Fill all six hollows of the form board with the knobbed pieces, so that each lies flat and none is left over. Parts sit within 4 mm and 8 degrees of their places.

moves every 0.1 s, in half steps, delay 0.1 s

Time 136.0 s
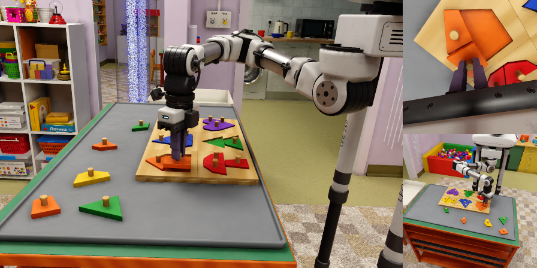C519 R489581440499600501551500586013e534521517

R500506500
R499510499
R497512500
R499512501
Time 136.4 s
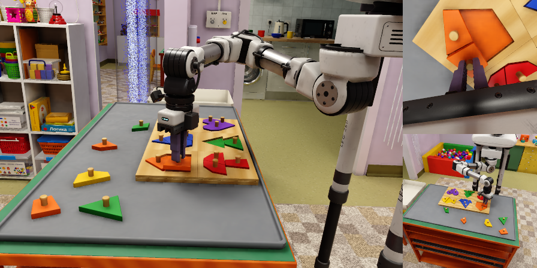C519 R489582439499600501551500586013e534522517

R500510500
R500510497
R500510497
R501508499
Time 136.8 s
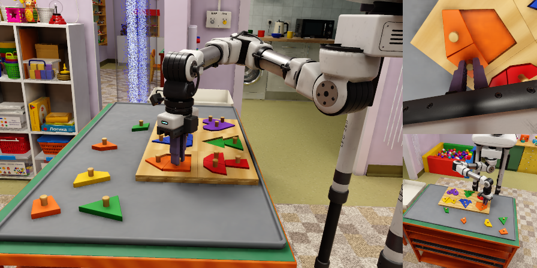C519 R488584439499600501551499586013e534522517

hold
hold
R501496499
R501486499
R500478500
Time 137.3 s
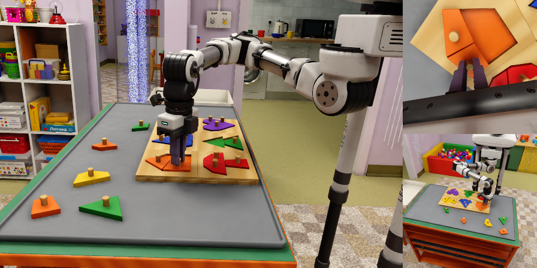C519 R488584439499600501551499586013e534522517

R500480500
R500488500
hold
hold
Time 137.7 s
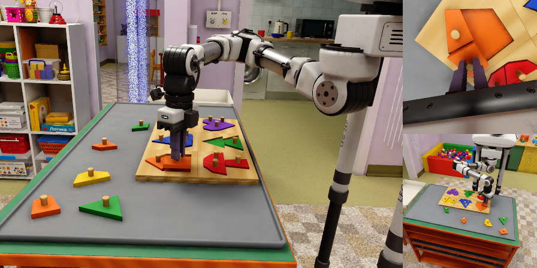C519 R488580439499600501551500586013e534520517

hold
R500482492
R501468477
R502470449
R505484422
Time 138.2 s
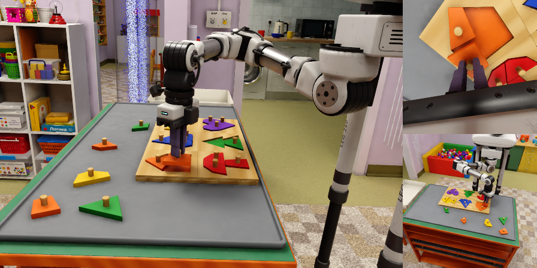C519 R489576436499600501551500586013e531517514

R507504407
R506522410
R504542434
R501554463
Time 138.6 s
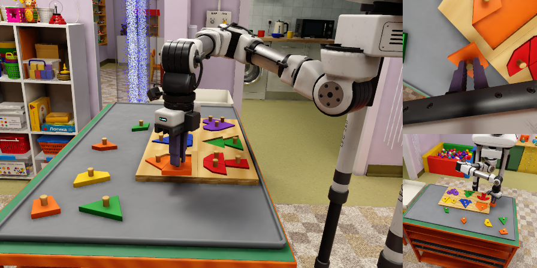C519 R490578418499600501551499586013e518517501

R501548486
R502534496
R500518500
hold
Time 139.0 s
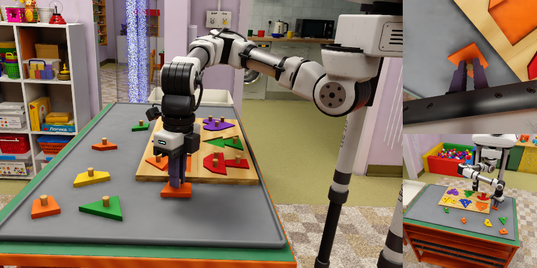C519 R490587415499600501551500586013e516520500

hold
R500504500500502500515
hold
hold
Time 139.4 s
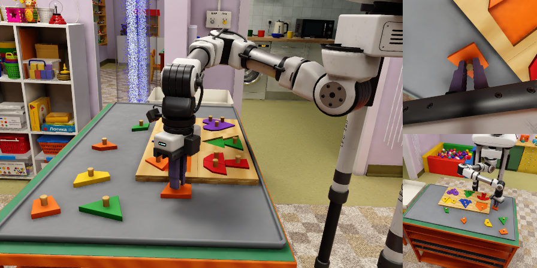C519 R490587415499600501551500586021e516520500

hold
hold
hold
R499486501
R500462500e503490500
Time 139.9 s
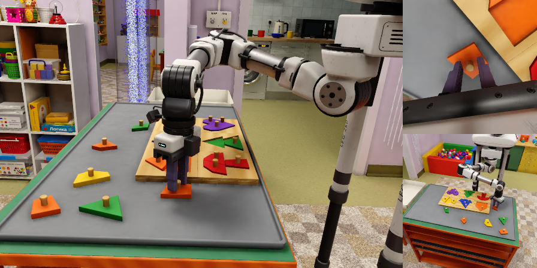C519 R490586415499600501551500586028e517520500

R504446499
R512450495
R516470491
R517500489
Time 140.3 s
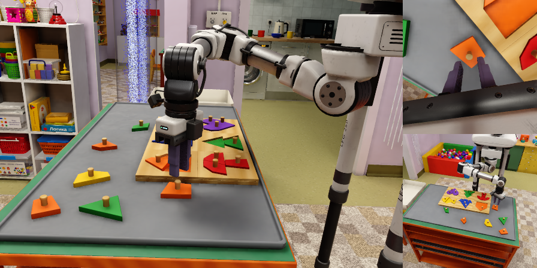C519 R492577413499600501551500586028e517516500

R513514491
hold
hold
hold
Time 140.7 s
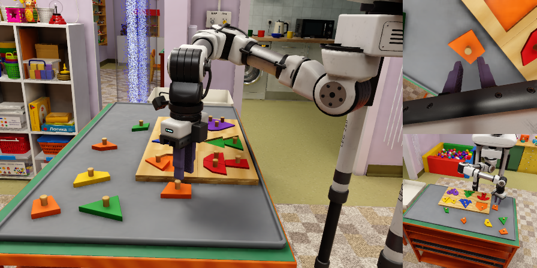C519 R493579412499600501551500586028e517516499

R487518509
R475534515
R480542513
R491538505
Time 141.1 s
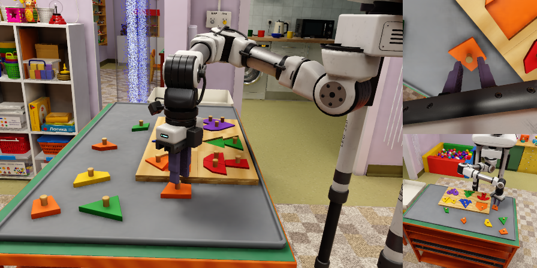C519 R490584414499600501551500586028e517519500

R499524501
hold
hold
R500500500500500500472
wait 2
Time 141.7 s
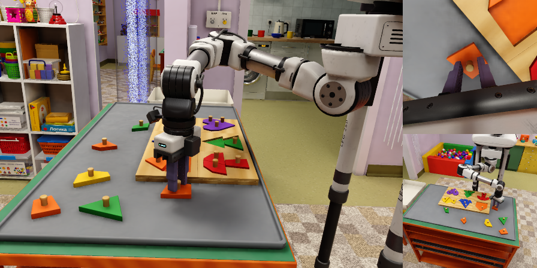C519 R490587415499600501551500586028e516521500

hold
hold
hold
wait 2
R499474501
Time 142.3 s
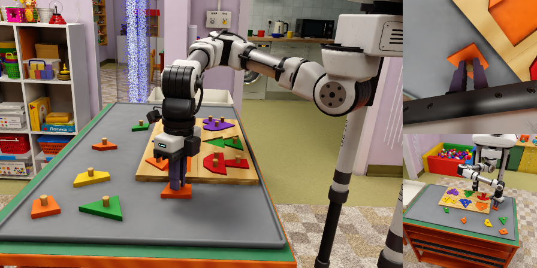C519 R490587415499600501552500586012e516521500

R498450507
R499440528
R498446551500502500500
R497464576
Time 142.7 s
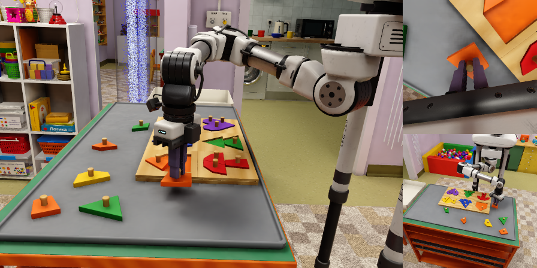C519 R489578418499600501552500586012e521516505

R495484592500504500500e562508565
R496506588
R497522571
R498530540501500499500
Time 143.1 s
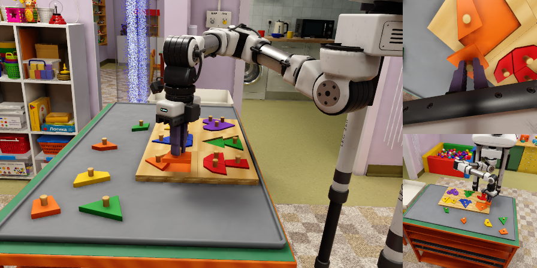C519 R489575434499600500553500585012e531517514

R498530515
R500520503
hold
hold
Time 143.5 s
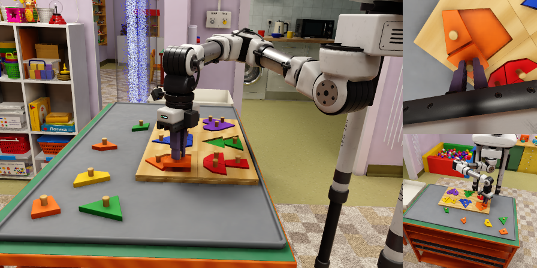C519 R489581440499600501553499585012e534520517

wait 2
R499502499
R499504499
R500506500
R500510500
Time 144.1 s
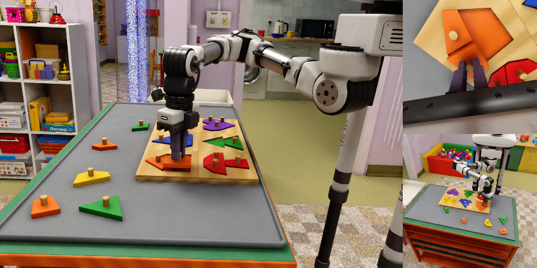C519 R489581439499600501553499585012e534520517

R500512500
R500512500
R499510501
R499508499
